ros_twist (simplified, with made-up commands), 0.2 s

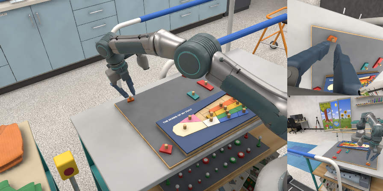R 727 202 868, -1 -23 -97, -9 -97 23, 17. Base. Camera -133 571 1508, 73 -36 -58, -51 -85 -11

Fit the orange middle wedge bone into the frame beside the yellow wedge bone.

twist: {linear: {x: -0.004, y: -0.006, z: -0.004}, angular: {x: 0.00, y: 0.00, z: 0.00}}
gripper: {position: 0.017}
cmd_vel: {linear: {x: 0.000, y: 0.000}, angular: {z: 0.00}}
